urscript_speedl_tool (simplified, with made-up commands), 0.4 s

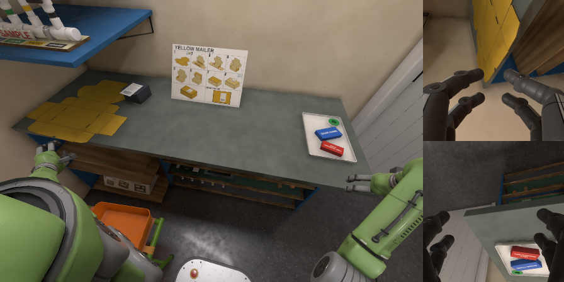R 537 562 247, 27 93 26, -88 13 45, 112, tips 18 -64 147, 18 64 147, -18 65 147, -18 -65 147. L -648 585 440, -48 34 81, 17 94 -29, 24, tips 18 20 146, 18 -20 146, -18 -19 147, -18 20 147. Base. Head 14 50. Camera 1468, 0 77 64, 100 0 0

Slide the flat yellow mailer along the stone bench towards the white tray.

right: speedl(in_tool([0.000, 0.001, -0.001, 0.00, 0.00, 0.00]), a=5)
right: rq_move(28)
right: set_thumb([0.000, 0.000, 0.000])
right: set_index([0.000, 0.000, 0.000])
right: set_middle([0.000, 0.000, 0.000])
right: set_ring([0.000, 0.000, 0.000])
left: speedl(in_tool([0.005, 0.041, 0.152, 0.00, 0.03, 0.01]), a=5)
left: rq_move(205)
left: set_thumb([0.000, 0.000, 0.000])
left: set_index([0.000, 0.000, 0.000])
left: set_middle([0.000, 0.000, 0.000])
left: set_ring([0.000, 0.000, 0.000])
set_base([0.000, 0.000, 0.000])
set_head([0.00, 0.00])
